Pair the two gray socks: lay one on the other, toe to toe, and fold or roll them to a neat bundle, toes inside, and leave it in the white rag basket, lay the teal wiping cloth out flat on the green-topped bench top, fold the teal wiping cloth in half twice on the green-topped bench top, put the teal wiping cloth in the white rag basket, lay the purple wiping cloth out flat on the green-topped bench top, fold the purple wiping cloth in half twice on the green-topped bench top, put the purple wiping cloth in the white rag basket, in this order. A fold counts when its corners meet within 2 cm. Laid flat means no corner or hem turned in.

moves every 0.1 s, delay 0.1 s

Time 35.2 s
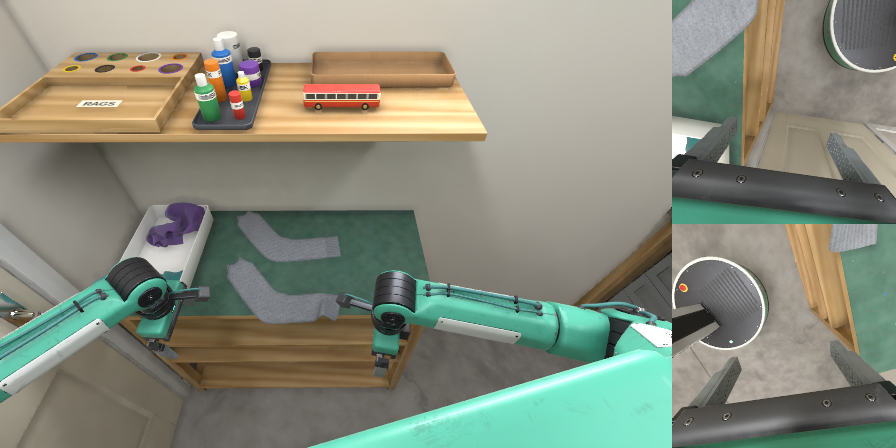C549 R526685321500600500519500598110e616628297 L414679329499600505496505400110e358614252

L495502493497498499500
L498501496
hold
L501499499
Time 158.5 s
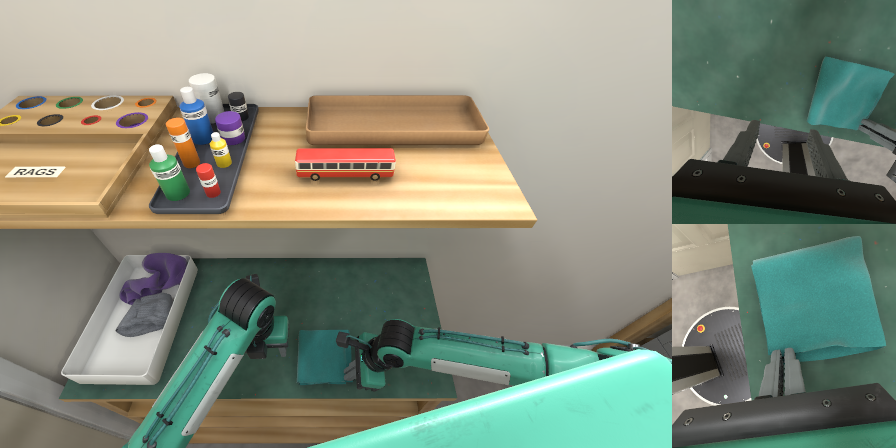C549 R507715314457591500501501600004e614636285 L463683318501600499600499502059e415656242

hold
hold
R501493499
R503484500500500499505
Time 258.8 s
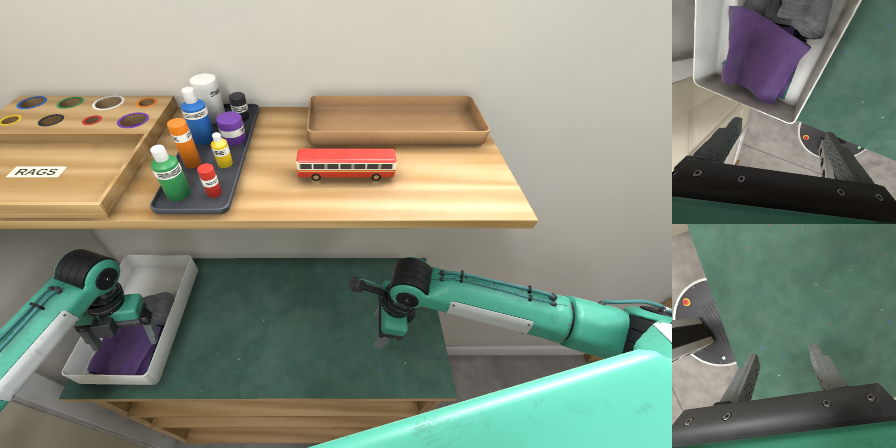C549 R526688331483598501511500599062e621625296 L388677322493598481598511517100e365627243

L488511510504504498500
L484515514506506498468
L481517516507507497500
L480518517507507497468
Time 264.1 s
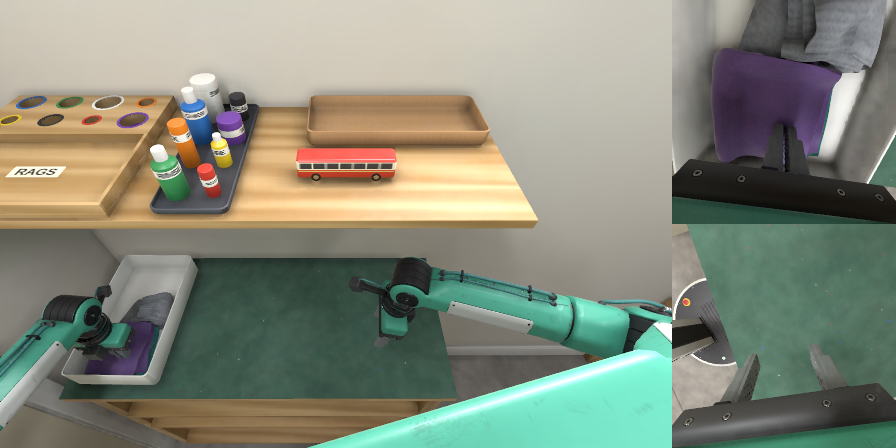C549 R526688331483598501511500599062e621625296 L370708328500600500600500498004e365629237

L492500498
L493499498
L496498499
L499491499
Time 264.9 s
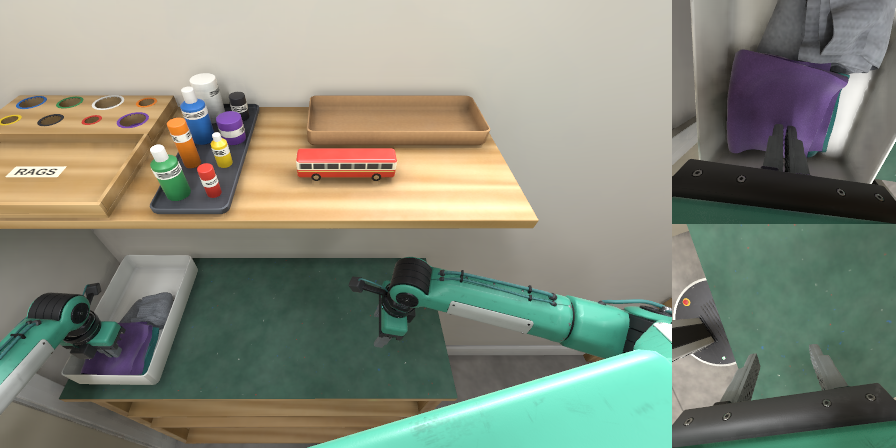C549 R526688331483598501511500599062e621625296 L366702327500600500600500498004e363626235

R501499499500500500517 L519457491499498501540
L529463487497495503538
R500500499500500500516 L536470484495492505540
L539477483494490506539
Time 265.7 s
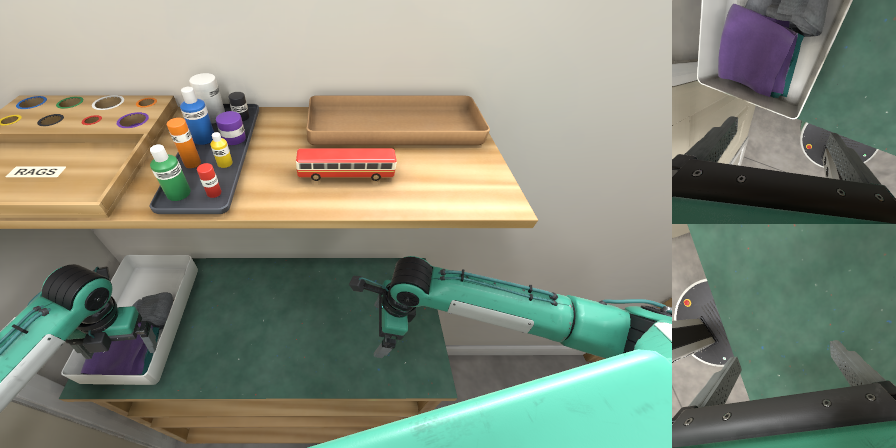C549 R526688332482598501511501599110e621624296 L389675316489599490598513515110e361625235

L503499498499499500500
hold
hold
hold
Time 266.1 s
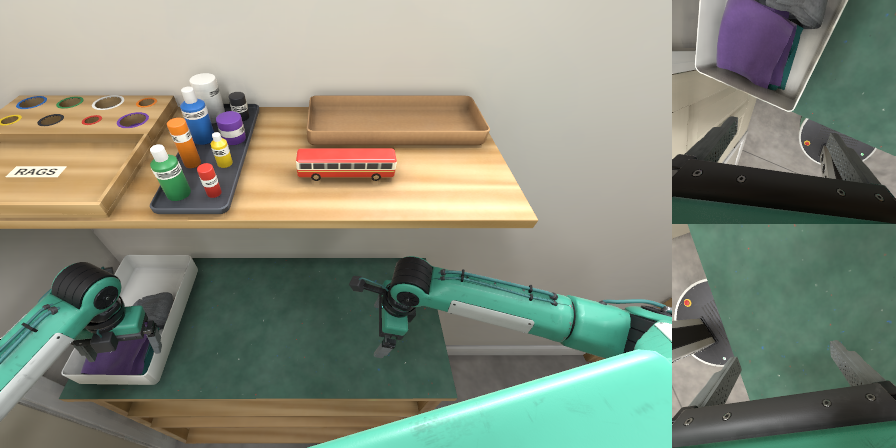C549 R526688332482598501511501599110e621624296 L391674315488598487597514518110e362626236

hold
R501500499
hold
hold
R501499499
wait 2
L499503500501501499492
L497507501502503498460
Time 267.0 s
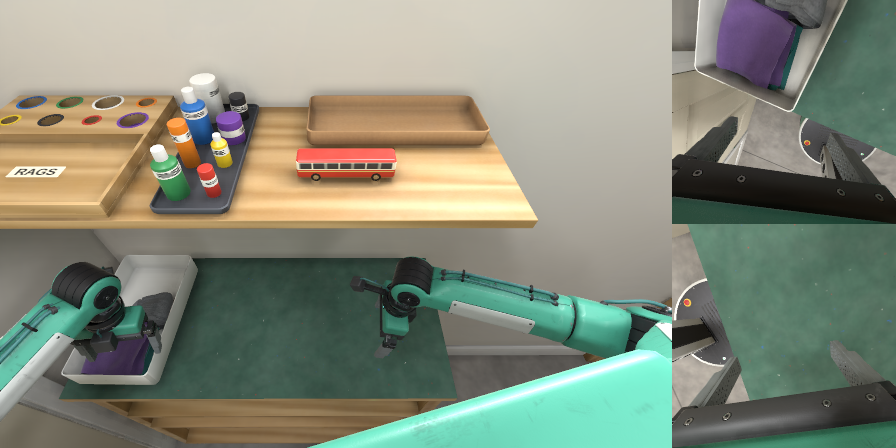C549 R526688332482598501511501599110e621624296 L391674315488598487597514518110e362626236

L494513502503505496500
L491518503504506494460
L490521504505507493469
L490522504505507493460
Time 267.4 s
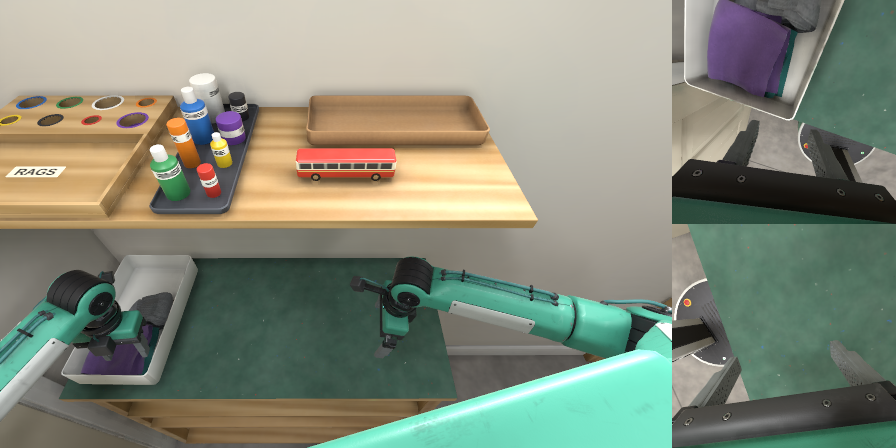C549 R526688332482598501511501599110e621624296 L389680317494599492599507511049e361626233

L491523504505507493500
L492524503504506493489
L494526501503505495500
L496528500502503498500
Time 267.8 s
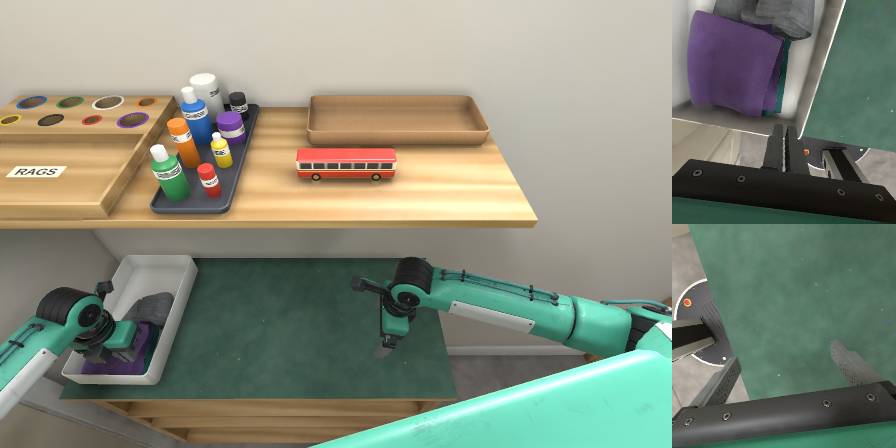C549 R526688332482598501511501599110e621624296 L385691319504600498600496501004e361626230

L498531499
L500531498
L500527497
L500522498501500500500
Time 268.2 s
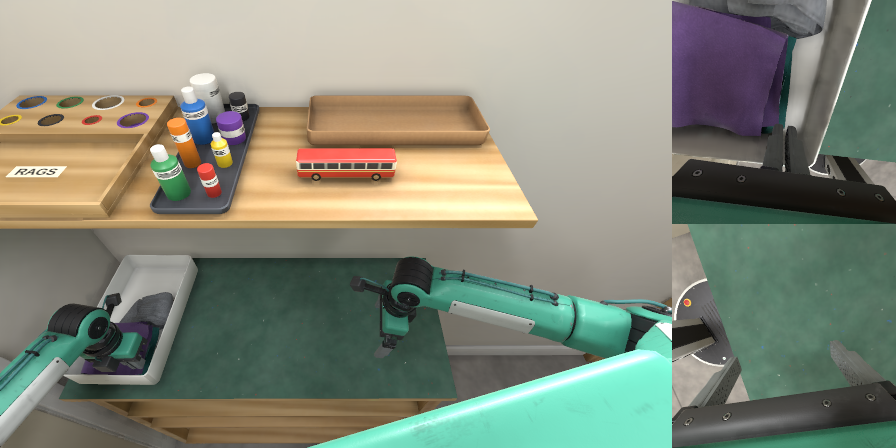C549 R526688332482598501511501599110e621624296 L384705319507600499600493499004e365630229

L500514499
L500508499
hold
hold
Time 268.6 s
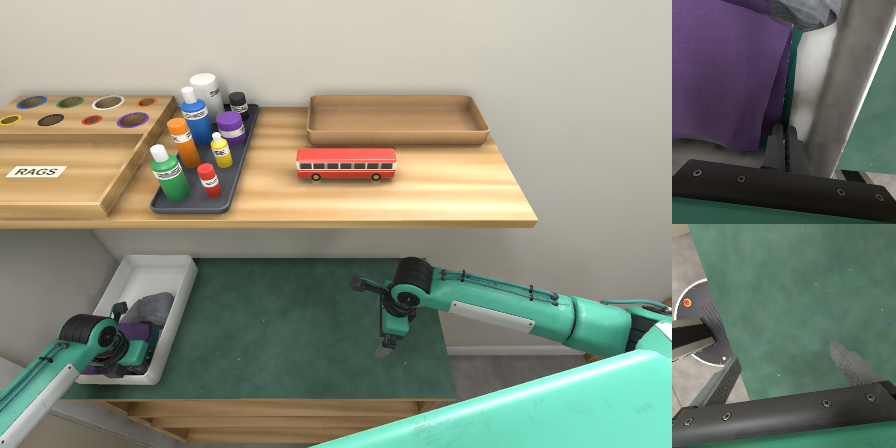C549 R526688332482598501511501599110e621624296 L383712319507600500600493499004e367632230

hold
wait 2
L501500499
hold
L501500499
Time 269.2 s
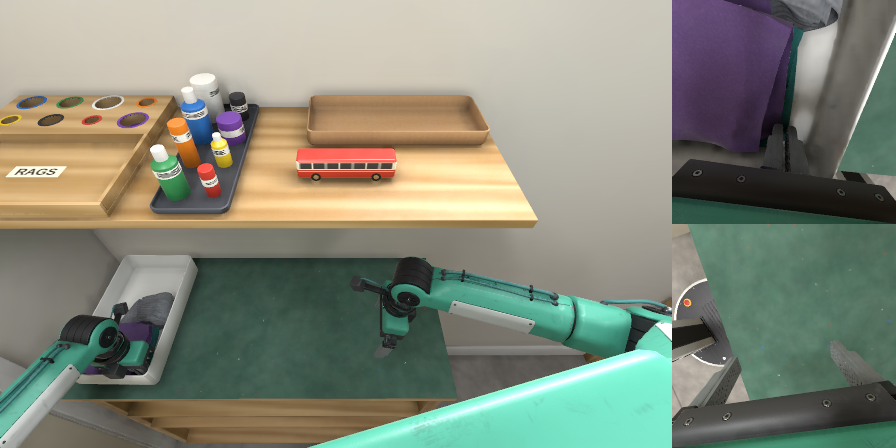C549 R526688332482598501511501599110e621624296 L383712319507600500600493499004e367632230

L500500499
L500501499
L498501498
L496500496
L493500494
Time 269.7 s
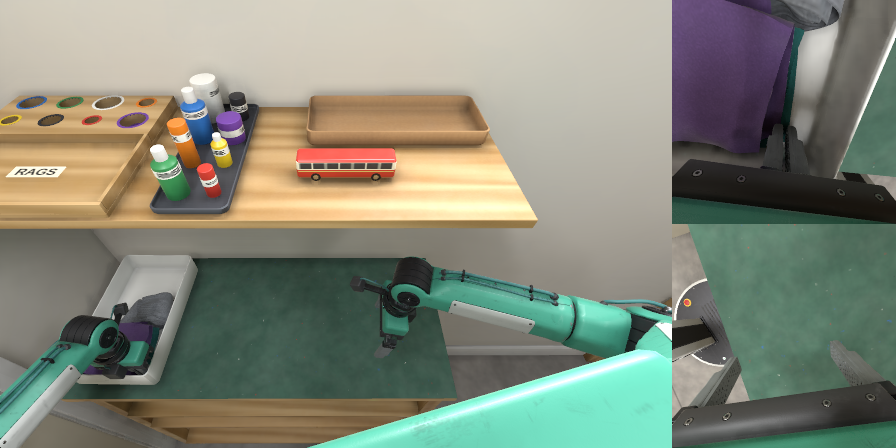C549 R526688332482598501511501599110e621624296 L383713319507600500600493499004e367632230

L492501494
L493501494
L495500495
L497500496
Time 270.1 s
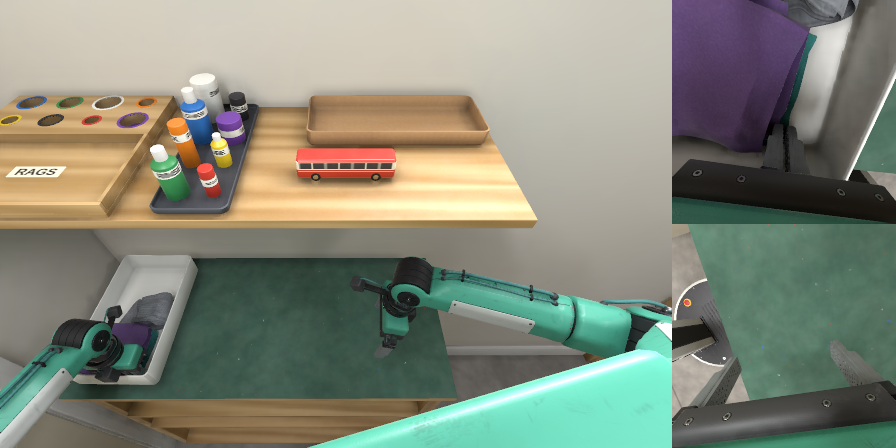C549 R526688332482598501511501599110e621624296 L380713317507600500600493499004e366631228

hold
hold
hold
hold
L500496499
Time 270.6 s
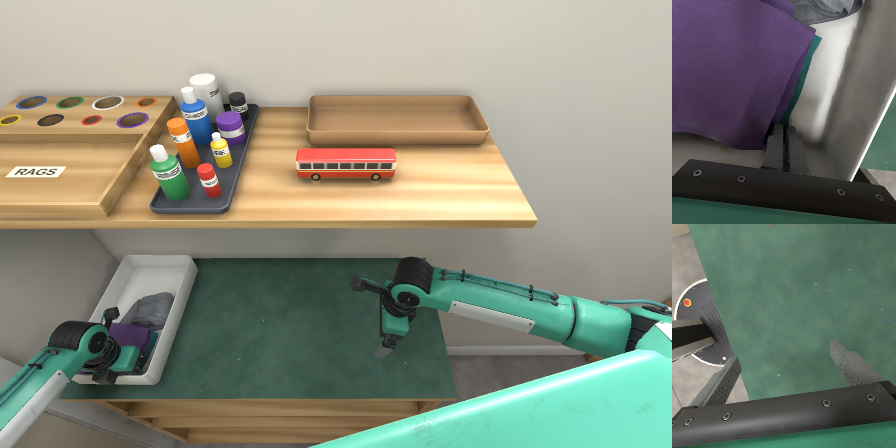C549 R526688332482598501511501599110e621624296 L379713317507600500600493499004e365631227

L500490500
L500479501
L501468501
L502461502499500500500
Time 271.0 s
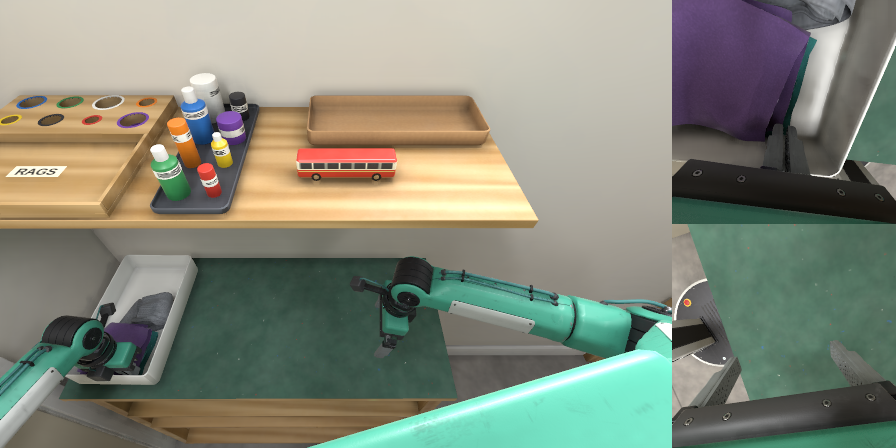C549 R526688332482598501511501599110e621624296 L379706317507600500600493499004e364629227

L504458503498498501532
L507462504496496503500
L511467505495495504540
L513471506493494505538
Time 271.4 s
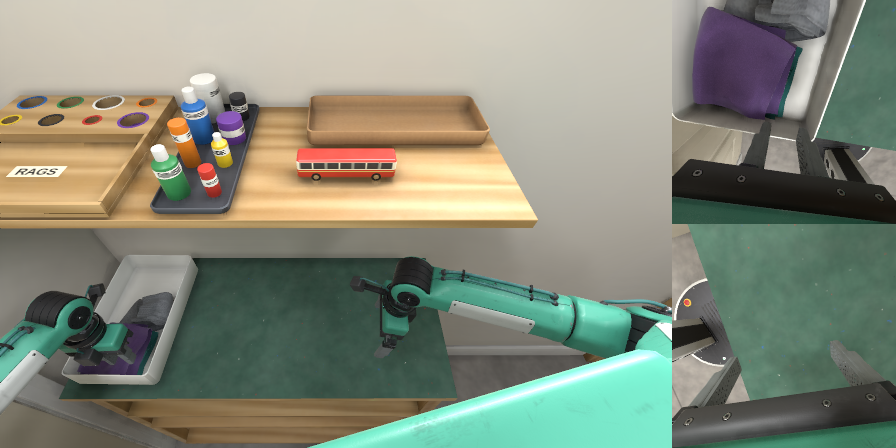C549 R526688332482598501511501599110e621624296 L381690319503600496600497503042e360625229

L513474506492493506540
L513476505493492506533
L512478504493493505520
L509483503494495504500e503498521
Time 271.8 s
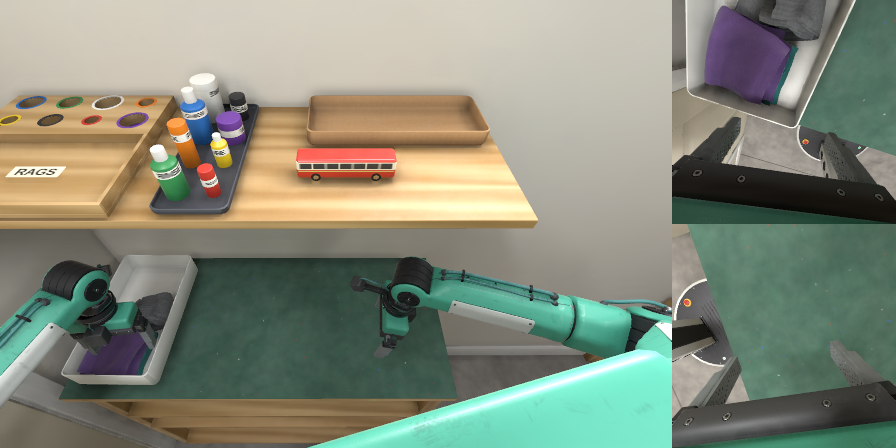C549 R526688332482598501511501599110e621624295 L387678321495599486599506513110e362626237

L506489502497497502500e500495515
L503495500499498501500e500497508
hold
hold
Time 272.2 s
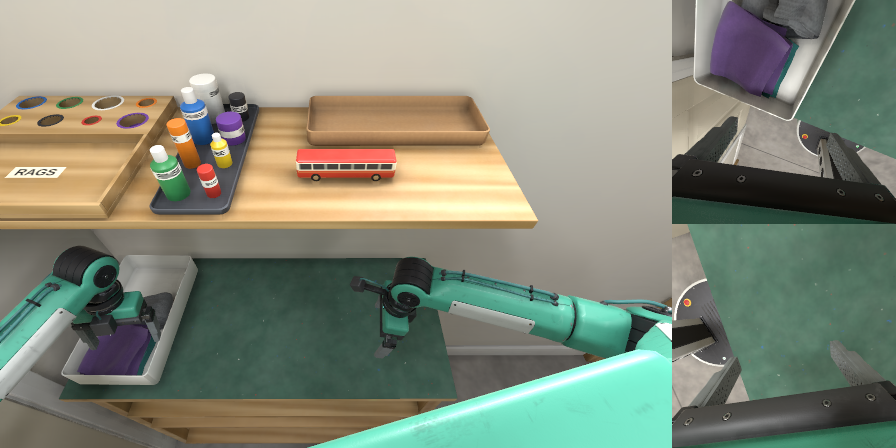C549 R526688331482598501511501599110e621624295 L389675322493598481598510517110e363624243

L500499499
hold
hold
hold
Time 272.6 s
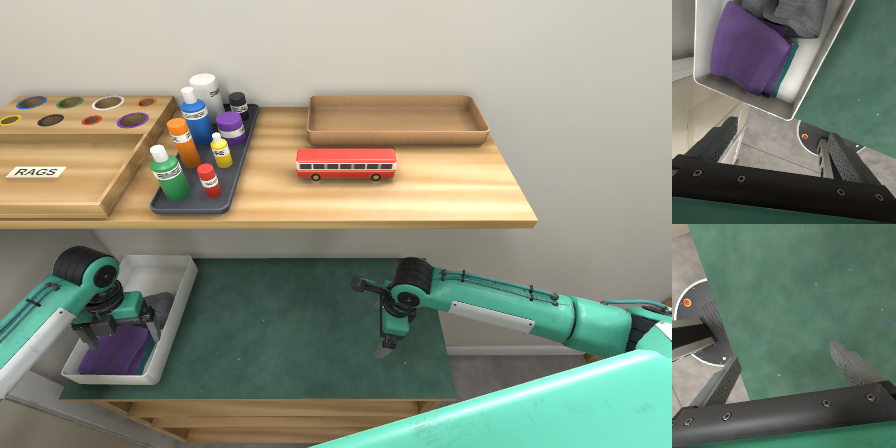C549 R526688331482598501511501599110e621624295 L389675322493598481598510517110e363625243

hold
hold
hold
hold
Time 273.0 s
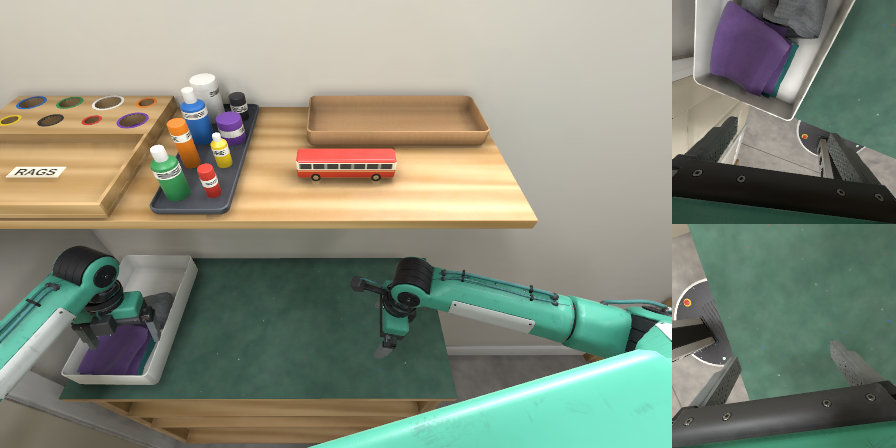C549 R526688332482598501511501599110e621624295 L389675322493598481598510517110e363625243

done
